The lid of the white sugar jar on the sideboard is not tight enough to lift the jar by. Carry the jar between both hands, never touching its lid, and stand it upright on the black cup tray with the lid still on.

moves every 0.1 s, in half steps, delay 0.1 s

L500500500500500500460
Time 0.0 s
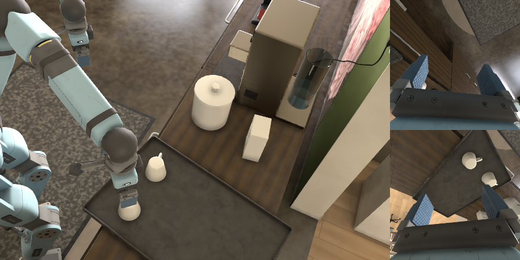C554 R477726368500600500465500594094e409657437 L429747500500600500465500594094e396715594

R507498498493496510500 L504502501499498501460
R518496495484490523500 L513504501496496502460
R532494492472486539500 L524510503492492503460
R546490488461482554500e580566526 L531512505487490505471
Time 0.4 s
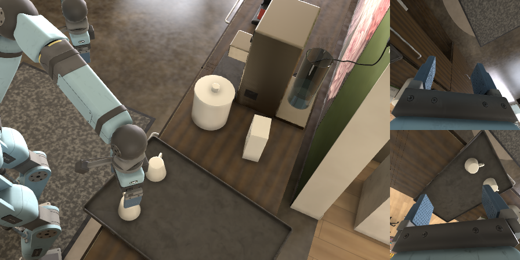C554 R479725367488599491460503592094e413660439 L430748500499600498463502593058e396716594

R553484487454482564500e591582522 L534514504486488506500
R555478485450482568500e594594519 L534514504486488506500
R556474487447486571500e591604514 L533512503486488506500
R558470488446490573500e589610504 L533512503486486506500
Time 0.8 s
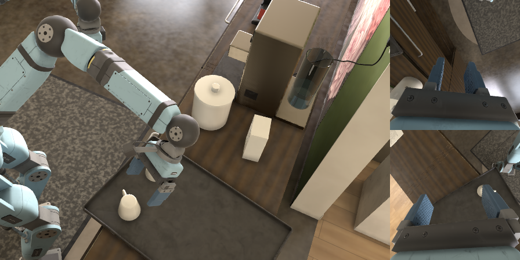C554 R491721364449573455444511582094e432677444 L438751502495599487454509588040e397721596

R561468494444496571500e583614496 L534512504486486506500
R566466499444500571500e576620486 L534512504486486503500
R568466503443506570500e568622474 L534514504486486503500
R565466509439510566500 L533512503486486506500
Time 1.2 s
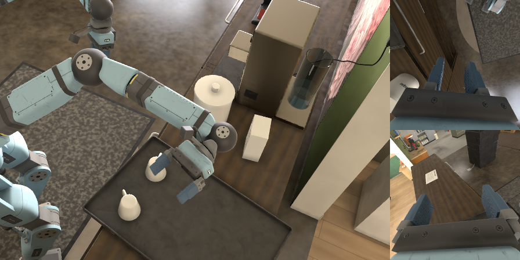C554 R505714364425515435436512576094e450702443 L445753503494597476445517582040e397727597

R564466511436514563500e557644463 L531512502486486506500
R566468515434518562500e552662450 L531510502487486505500
R569470520433520558500e537660434 L533512503487486505500
R569472526431522556500e527624421 L534512502486486506500
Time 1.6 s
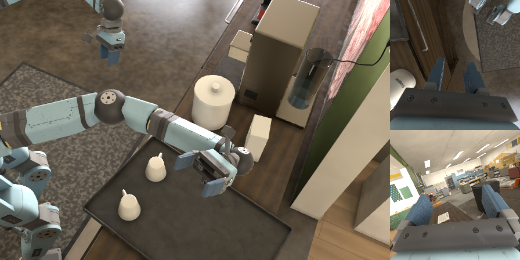C554 R520706367427451453438520576094e463732434 L452756503493593465435522573040e397732598

R562476533432530552500e518598410 L533510503486486506500
R554480539432538543500e512572405 L530510503486486503500
R544488541433542533500e507552405 L530510503486486503500
R537496540438544522500e498538411 L530512503487486505500
